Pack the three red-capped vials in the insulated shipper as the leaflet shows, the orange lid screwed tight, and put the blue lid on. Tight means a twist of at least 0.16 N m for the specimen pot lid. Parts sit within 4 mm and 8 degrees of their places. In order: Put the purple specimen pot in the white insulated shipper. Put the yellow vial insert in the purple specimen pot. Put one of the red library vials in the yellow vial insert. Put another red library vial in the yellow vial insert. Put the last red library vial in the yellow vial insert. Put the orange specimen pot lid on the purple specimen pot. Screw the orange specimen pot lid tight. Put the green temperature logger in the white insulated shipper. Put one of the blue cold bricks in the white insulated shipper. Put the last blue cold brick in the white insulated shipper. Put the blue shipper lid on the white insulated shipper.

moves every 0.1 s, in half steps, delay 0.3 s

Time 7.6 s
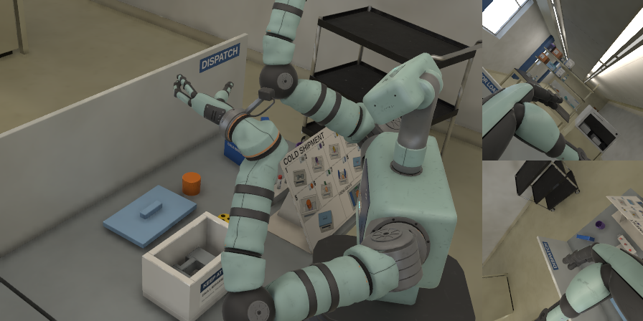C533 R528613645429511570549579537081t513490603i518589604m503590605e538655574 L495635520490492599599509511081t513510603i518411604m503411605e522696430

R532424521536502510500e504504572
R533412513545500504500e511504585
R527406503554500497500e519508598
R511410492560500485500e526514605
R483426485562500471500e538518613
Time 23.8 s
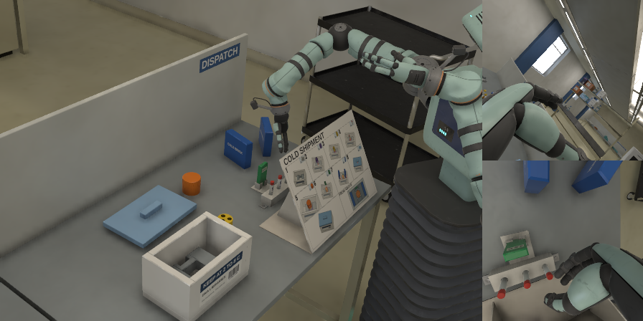C533 R556762668508562422532572561023t513521604i518557605m503557605e600685727 L592635570442492581580509559081t513510603i518411604m503411605e660696506

R539516432474510492500
R536514439477508494500
R529508454483506497500
R519504470489504498500
R510502486494502499500
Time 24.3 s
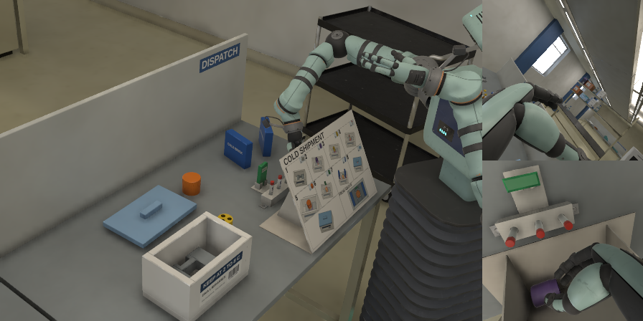C533 R567766648504540408543582537023t513521604i518557605m503557605e599692727 L592635571442492581580509559081t513510603i518411604m503411605e660696506

R505498495
hold
hold
R514510498496502499500
R525524494491504497500
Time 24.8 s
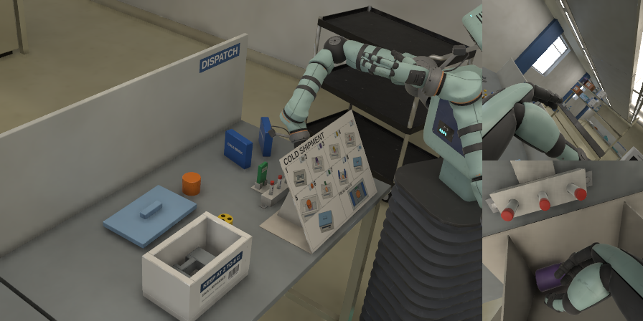C533 R571768640502531405546584528023t513521604i518557605m503557605e598696726 L592635570442492581580509559081t513510603i518411604m503411605e660696506

R535532490487506496500
R538536487485506496500
R540538487485506496500
R540540487485506496500
R538538487487506496500
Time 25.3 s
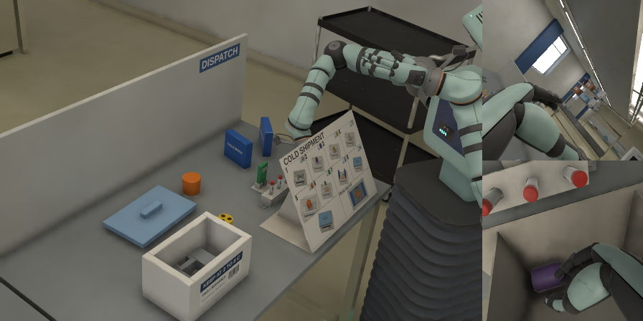C533 R577774639499524403549585520023t513521604i518557605m503557605e599700727 L592635570442492581580509559081t513510603i518411604m503411605e660696506

R536532488489504496500e519550505
R530524489491504497500
R523516490
R513506494
hold
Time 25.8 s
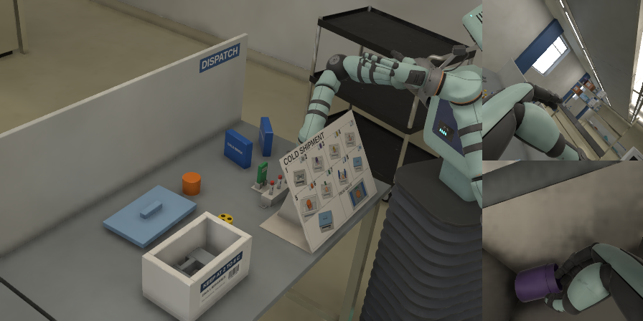C533 R587784635495512401553585507023t513521604i518557605m503557605e604713729 L592635570442492581580509559081t513510603i518411604m503411605e660696506

R502498500
hold
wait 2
R505496493
R510496486
R511496484500498500500
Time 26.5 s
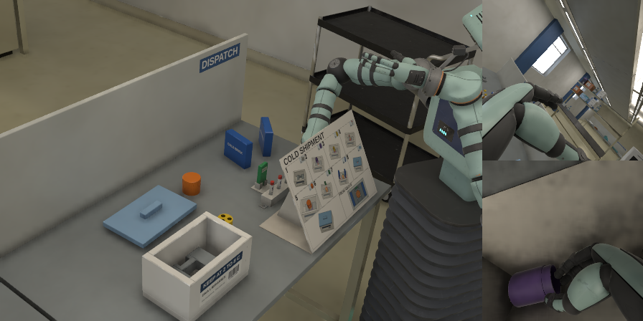C533 R589786634494511401553585506023t513521604i518557605m503557605e605716729 L592635570442492581580509559081t513510603i518411604m503411605e660696506

R509498482
R503498483
R499498484
R497498484
R496498487
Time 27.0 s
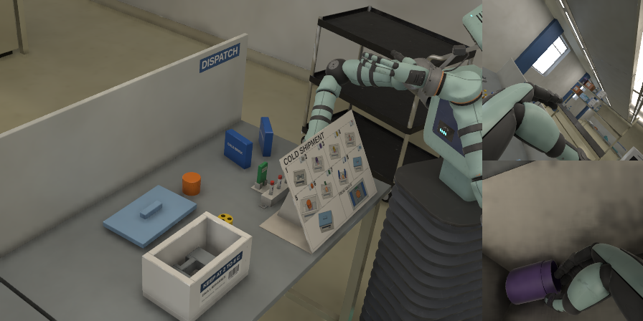C533 R590786631495511401553585506023t513521604i518557605m503557605e603716727 L592635570442492581580509559081t513510603i518411604m503411605e660696506

R496498489
R496498489
hold
hold
R502498500
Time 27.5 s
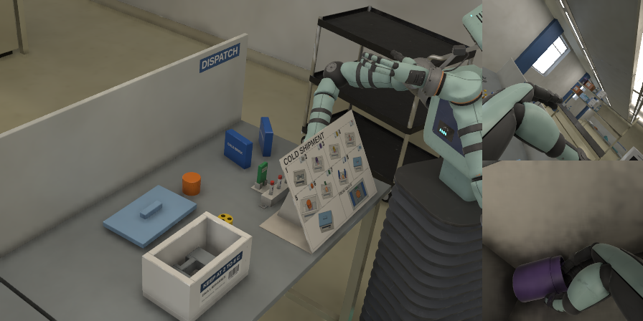C533 R589786627495511401553585506023t513521604i518557605m503557605e601717724 L592635570442492581580509559081t513510603i518411604m503411605e660696506

hold
Rt500503500i500499501m500497500
Rt500505500i500497501m500495500
Ri500496500m500495500
Rt500505500i500494500m500494500
Rt500504500i500494500m500494500
Rt500504500i500495500m500494500
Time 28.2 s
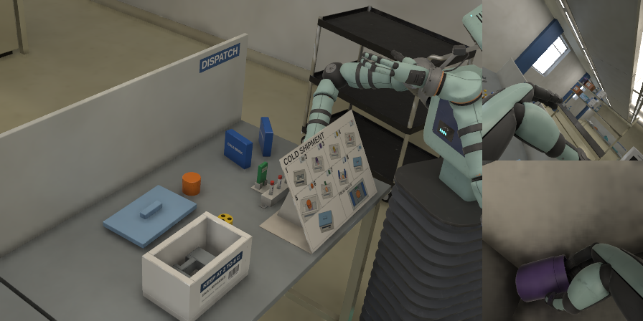C533 R589786626495511401553585506019t513524604i518556606m503554606e601718723 L592635570442492581580509559081t513510603i518411604m503411605e660696506

Rt500501500i500494500m500494500
Rt500499500i500494500m500498500
Ri500493500m500500499
Rt501509497i499496498m500497498
Rt502517495i499495497m500495498
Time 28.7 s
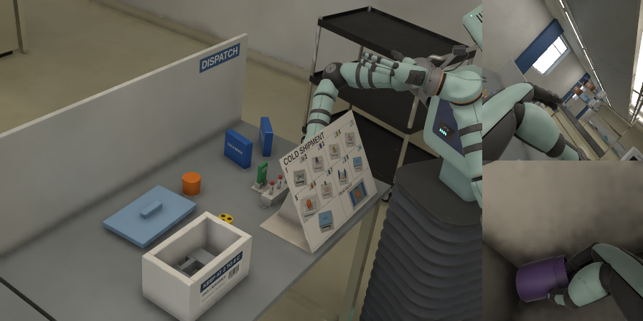C533 R589786626495511401553585506007t513528605i518548606m503547606e601718723 L592635570442492581580509559081t513510603i518411604m503411605e660696506

Rt503522492i499494496m500493497
R502496502
R499492504m501492496
R495486507t503518493
R493484509t502516494i500493497
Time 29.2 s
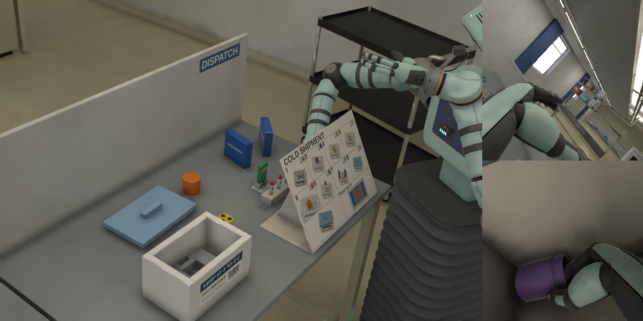C533 R589786626495510401553585506003t512528605i517541605m503546606e601718723 L592635570442492581580509559081t513510603i518411604m503411605e660696506

R492482512
R492480512
R492482510
R492482510
R490482514498500502500
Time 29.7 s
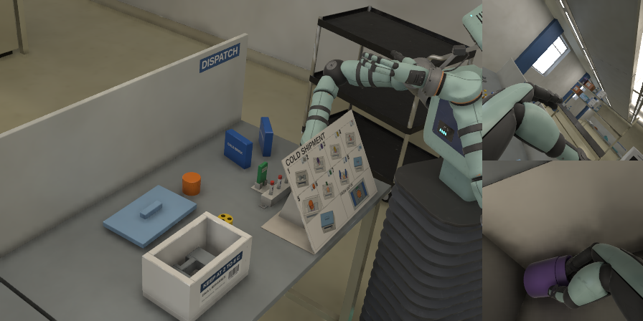C533 R587784628495511401553585506000t514532604i518544605m504545605e601715725 L592635570442492581580509559081t513510603i518411604m503411605e660696506

R488480514
R488480514
R487480517
R487480519
R489482516e505496507
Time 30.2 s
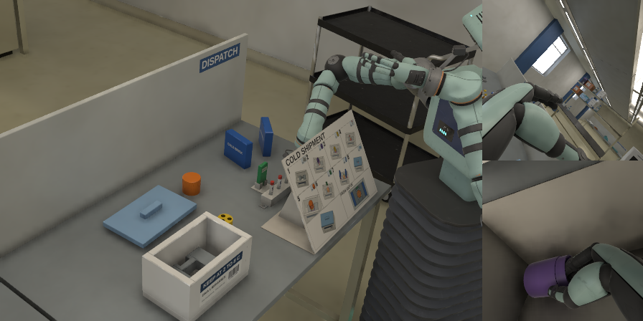C533 R583779631495510401552585506000t514532604i518544605m504545605e602712727 L592635570442492581580509559081t513510603i518411604m503411605e660696506

R490486514t499515494e507504507
R495490509
hold
R502496500
hold
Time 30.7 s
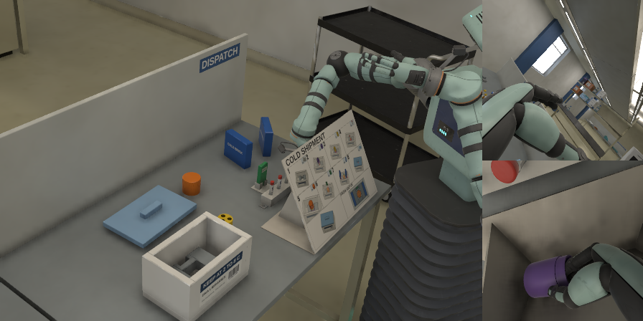C533 R579775636495510401552585506000t514532604i518544605m504545605e604710730 L592635570442492581580509559081t513510603i518411604m503411605e660696506

R502496500
R494490503504496501500
R487484508511492502500
R482478511515488504500
R476472514517486505500
R474470517519486505500
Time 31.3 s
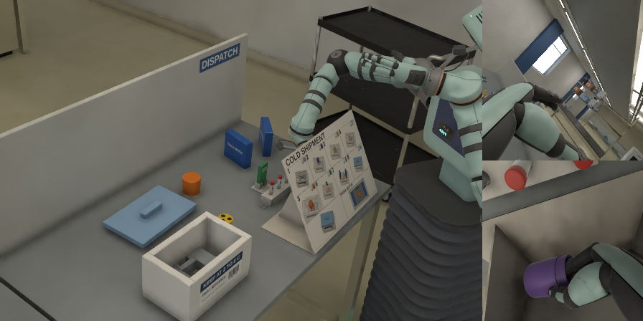C533 R578774637497512401552585509000t513532604i518544605m504545605e604709730 L592635570442492581580509559081t513510603i518411604m503411605e660696506

R476470514519486507500
R476472516521484506500
R477472518521484504500
R479472518519484505500
R479472518519484507500
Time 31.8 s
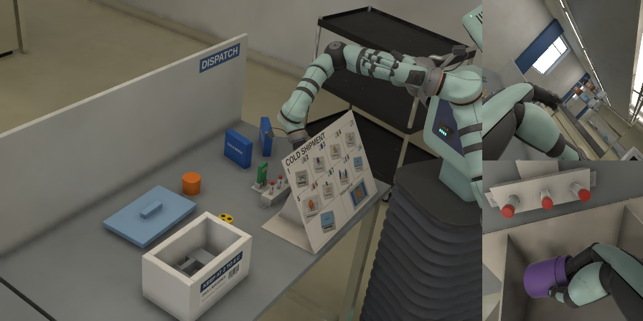C533 R571767641509530405544584530000t513532604i518544605m504545605e600701727 L592635570442492581580509559081t513510603i518411604m503411605e660696506

R481474520521484506500
R483476519521484506500
R481476522521484506500
R484476523523482506500
R484476523523482506500
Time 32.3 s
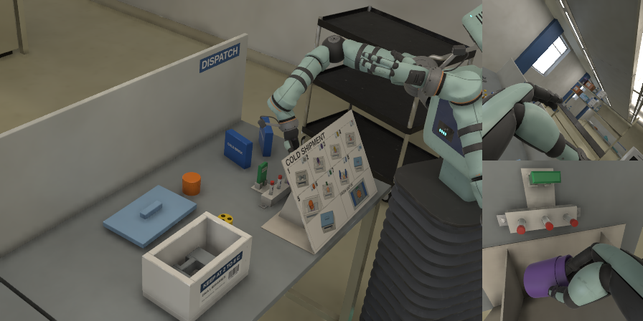C533 R565761647521548415533578553000t513532604i518544605m504545605e596694723 L592635570442492581580509559081t513510603i518411604m503411605e660696506

R486478523523482506500
R486478525523482506500
R486478525523482506500
R488480524524482508500
R488480526524482508500
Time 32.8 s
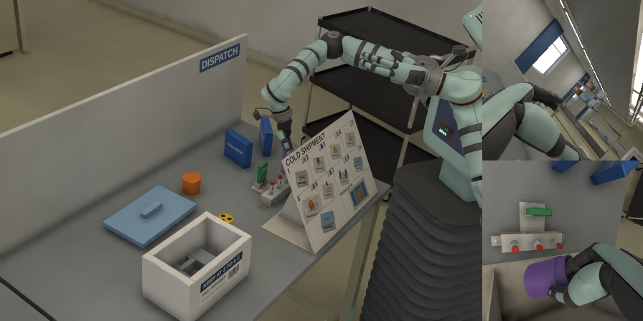C533 R560756654530567432518566573000t513532604i518544605m504545605e593689718 L592635570442492581580509559081t513510603i518411604m503411605e660696506

R488478526523482506500
R488480524523482506500
R486480525523482506500
R486480525523482506500
R488480524524482508500
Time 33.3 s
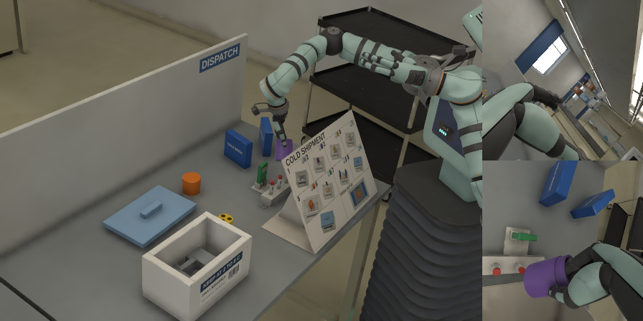C533 R555752663535582455500549587000t513532604i518544605m504545605e591684714 L592635570442492581580509559081t513510603i518411604m503411605e660696506

R490480526524482508500
R488480526523482506500
R488482524523482506500
R488480524523482506500
R488480526523482506500e495482483
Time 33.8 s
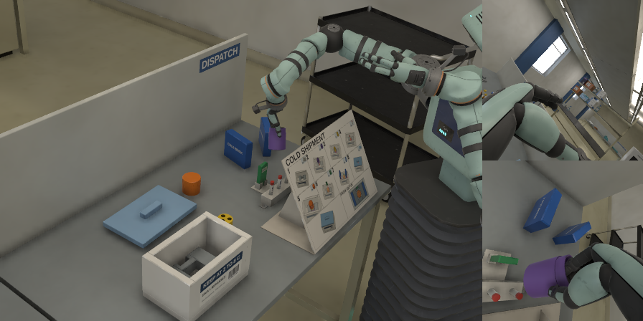C533 R551747671535592480481528594000t513532604i518544605m504545605e589680710 L592635570442492581580509559081t513510603i518411604m503411605e660696506

R488482526524482508500
R490482524524482508500
R492482522523482506500
R492484522519486505500
R495488517515490504500e498488490
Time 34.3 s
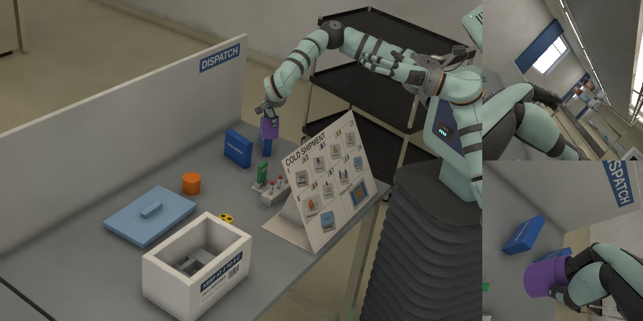C533 R546743679530595507463504593000t513532604i518544605m504545605e589676707 L592635570442492581580509559081t513510603i518411604m503411605e660696506

R498490511511492502500e498486488
hold
hold
R502496500500500502500
hold
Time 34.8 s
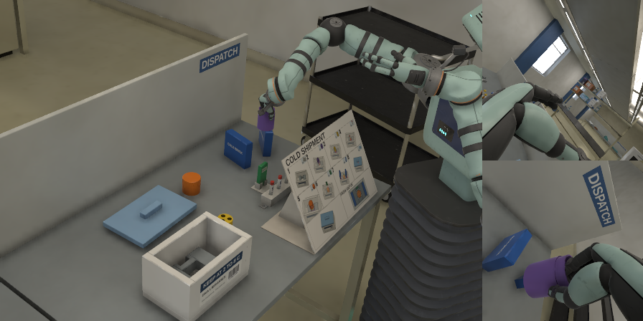C533 R544740684524594524453490588000t513532604i518544605m504545605e589673706 L592635570442492581580509559081t513510603i518411604m503411605e660696506

Rt498515494i499493497
hold
hold
Re499492492
Re498474478
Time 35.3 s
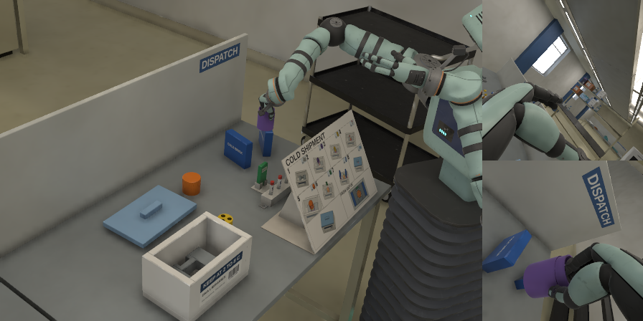C533 R544740684524594524453489588000t513532604i518544605m504545605e589673706 L592635570442492581580509559081t513510603i518411604m503411605e660696506

Re501462473
R504496499e500462467
Re501458461
Re501462457
Re504466463
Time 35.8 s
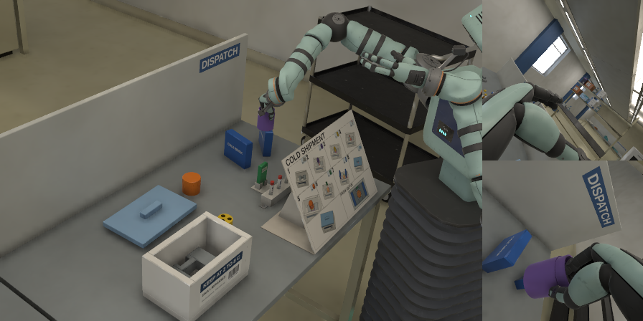C533 R544740684524594524453489588000t512532604i517544605m504545605e589668703 L592635570442492581580509559081t513510603i518411604m503411605e660696506

hold
hold
hold
hold
R502496502 B504504496
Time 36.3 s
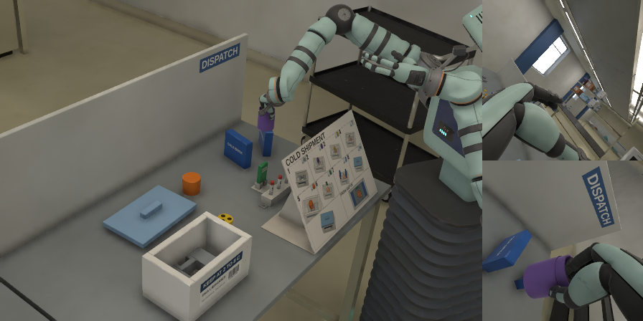C533 R544740684524594524453489588000t512532604i517544605m504545605e590658694 L592635570442492581580509559081t513510603i518411604m503411605e660696506

B510510489
B517517481
B523523474
B530529468
B535535462
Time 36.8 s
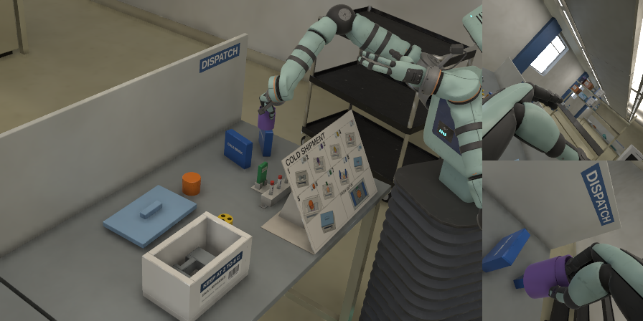C533 R544740685524594523456490589000t512532604i517544605m504545605e590659693 L590635571444492582582510557081t513510603i518411604m503411605e657696504

B540539457
B544541453
B546543450
B547545449
B548546448
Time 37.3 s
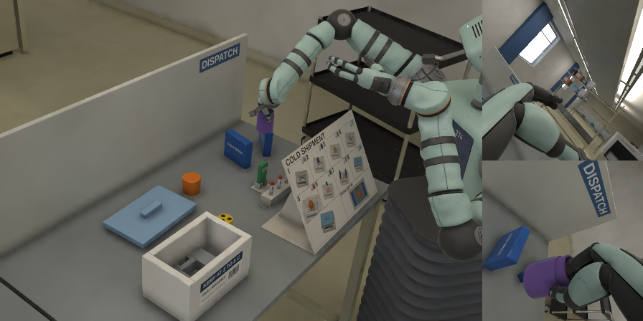C533 R542740679527594520469489594000t512532604i517544605m504545605e589659683 L571635559456492589589509545081t513510603i518411604m503411605e631697487

B548545449
B546543451
B542540454
B538536459
B533532464
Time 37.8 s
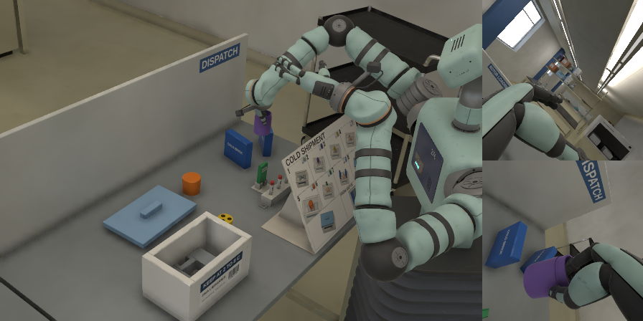C533 R538740675531594514488489599000t512532604i517544605m504545605e586659670 L543635551475492596596509526081t513510603i518411604m503411605e587696469

B527527470
B521521477
Rt500515494 B515515484
B508508491
hold
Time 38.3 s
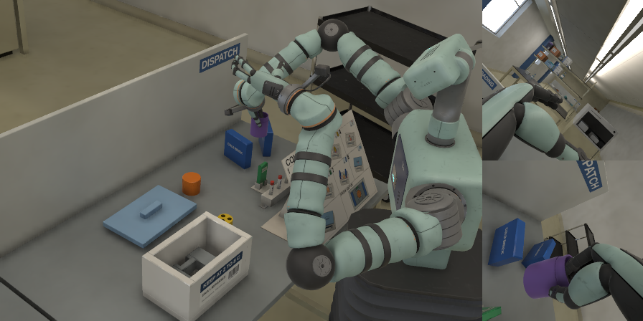C533 R535740672533594509502489599000t512532604i517544605m504545605e582658660 L522636549489492599599509512081t513510603i518411604m503411605e552696461

hold
hold
hold
hold
hold
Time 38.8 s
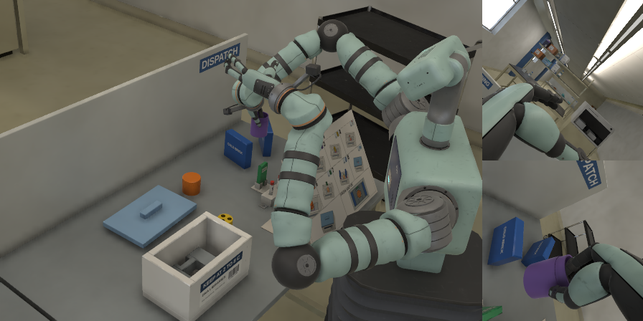C533 R535740672533594509505489599000t512532604i517544605m504545605e581658658 L519635550491492599599509510081t513510603i518411604m503411605e544696460

hold
L506496499
hold
hold
R500490488500494500500e500502502
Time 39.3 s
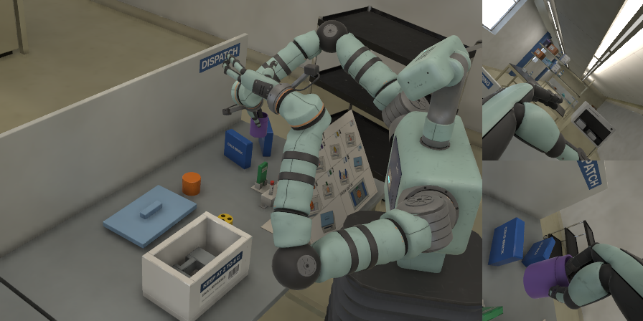C533 R535740672533594509504489599000t512532604i517544605m504545605e580659658 L518636550491492599599509510081t513510603i518411604m503411605e545696460

R494484475500486500500e503504506
R489484459500478500500e498500498
R486488444500472500500e492496489
R485492436502468502500
R484494434500466502500
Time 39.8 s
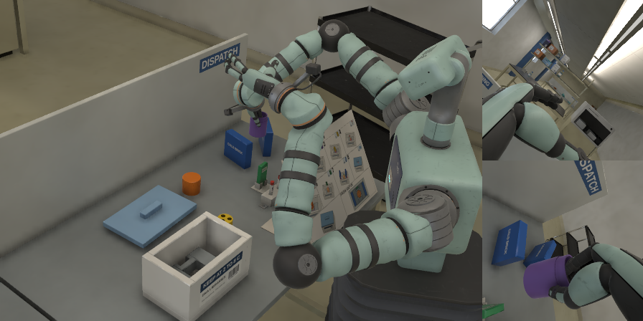C533 R534739669532594511497489599000t512532604i517544605m504545605e581659658 L519635550491492599599509510081t513510603i518411604m503411605e545696460

R485494436500464500500
R485496436500464500500
R483498436500466500500
R482500434500466502500
R484500434498466502500
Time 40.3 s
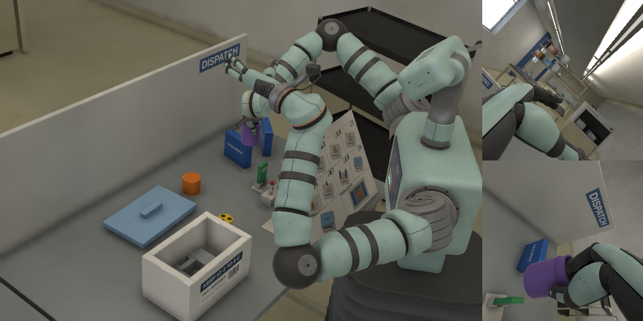C533 R529737651526594522465488593000t512532604i517544605m504545605e579657654 L519635550491492599599509510081t513510603i518411604m503411605e544696460

R485498436500464500500
R485500436500464500500
R485500438498466502500
R485500438500466502500
R485502436500464500500
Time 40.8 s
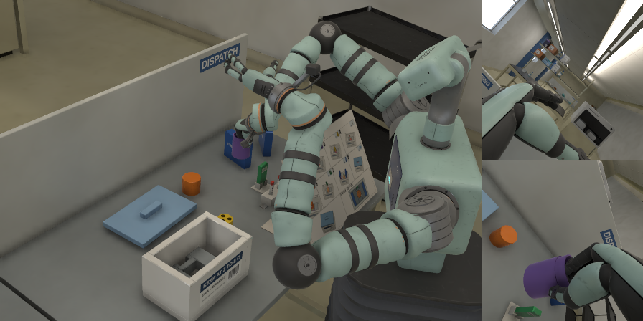C533 R524738633517594530436488576000t512532604i517544605m504545605e574656648 L519635550491492599599509510081t513510603i518411604m503411605e544696460

R485502438500464500500
R485500438500464502500
R485500438498466502500
R485502438498466500500
R485502440500466500500
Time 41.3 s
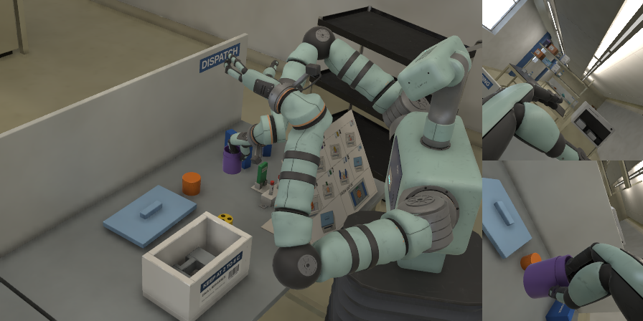C533 R519739615506594534414487550000t512532604i517544605m504545605e569658643 L519635550491492599599509510081t513510603i518411604m503411605e544696460

R484500442500466502500
R486502442500466502500
R486502442498466500500
R486502444498468500500
R487502447500468502500
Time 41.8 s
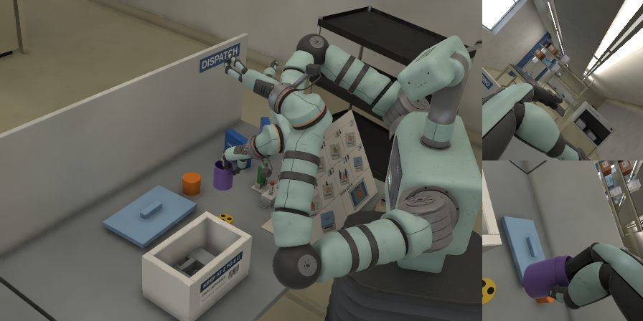C533 R514740598494594534403486519000t512532604i517544605m504545605e565662638 L519635550491492599599509510081t513510603i518411604m503411605e544696460

R486502446500468502500
R487502447498470502500
R487502449498470502500
R487502451500470500500
R489504451500472500500
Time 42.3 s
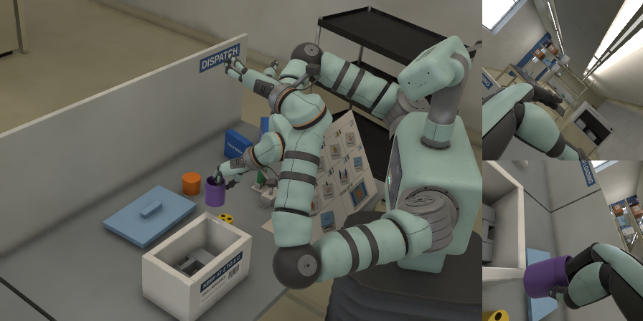C533 R509742582483594531402486488000t512532604i517544605m504545605e561667634 L519635550491492599599509510081t513510603i518411604m503411605e544696460

R490504453498472502500
R488504453498472502500
R488504455500474500500
R490504457500476500500t501515494
R491506459498476502500
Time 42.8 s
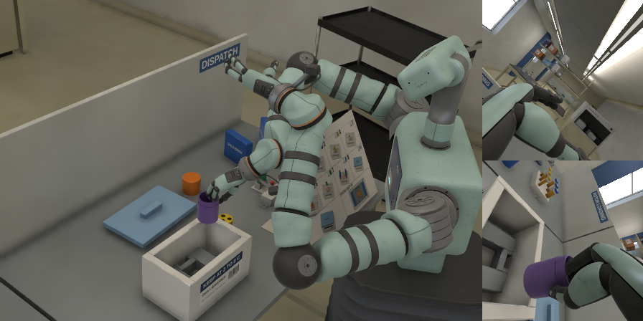C533 R505743567475593525409486462000t512532604i517544605m504545605e559672630 L519635550491492599599509510081t513510603i518411604m503411605e544696460

R491508461498476502500
R492508465500478500500
R494510475500484500500
R497510484498490500500
R501506494e499502496
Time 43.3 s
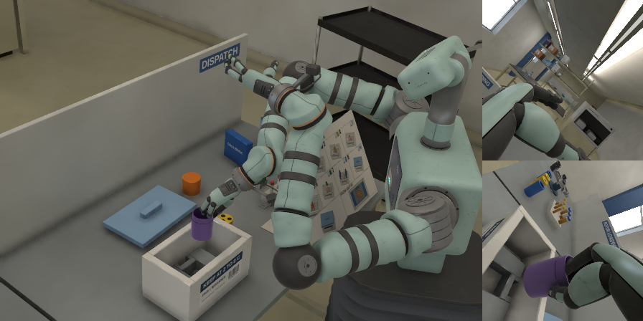C533 R502746555469593519420486441000t513532604i517544605m504545605e556677625 L519635550491492599599509510081t513510603i518411604m503411605e544696460

Re499498496
hold
hold
hold
hold
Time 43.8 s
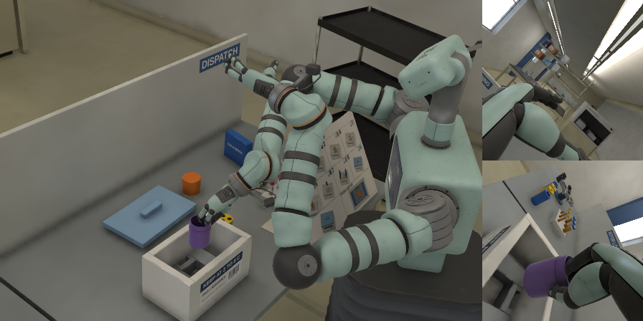C533 R501748551468593516424485436000t513532604i517544605m504545605e555679623 L519635550491492599599509510081t513510603i518411604m503411605e545696460

hold
R503496504
hold
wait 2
R502514500
R502532500
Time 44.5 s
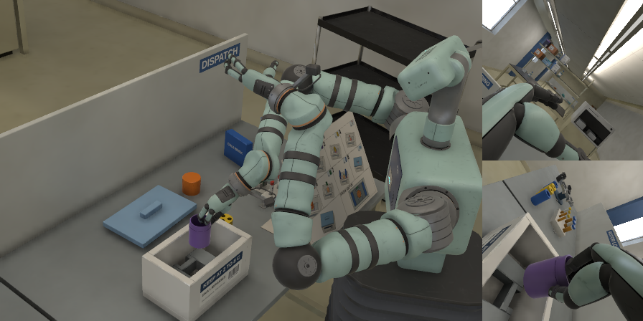C533 R501748552468593516424485437000t513532604i517544605m504545605e555679623 L519635550491492599599509510081t513510603i518411604m503411605e545696460

R502546500
R502558502
R502562502
R502560502
R504550501e498538490
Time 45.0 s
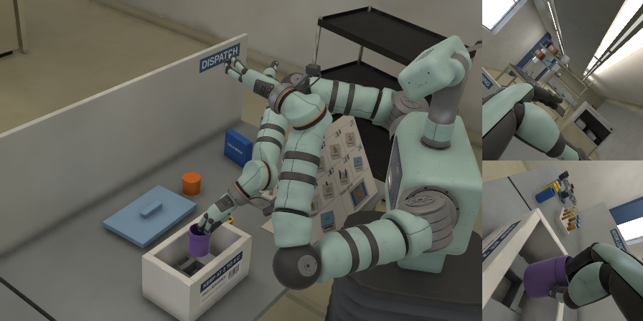C533 R500757551469594516424486437000t513532604i517544605m504545605e555684622 L519635550491492599599509510081t513510603i518411604m503411605e545696460

R504538501
R502526502
R502520502
R502524502
R502530502
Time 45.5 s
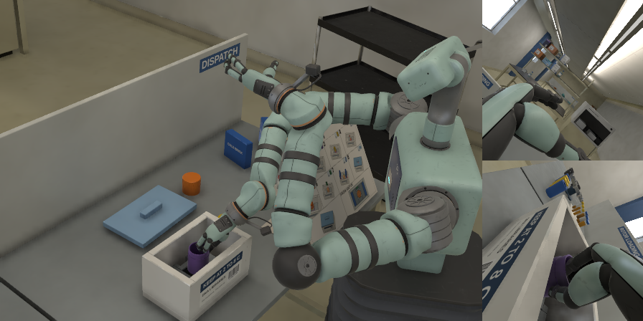C533 R501772551469594516424486437000t513532604i517544605m504545605e554696620 L519635550491492599599509510081t513510603i518411604m503411605e544696460

R502528502
R502522502
R504510501
R504502501
hold
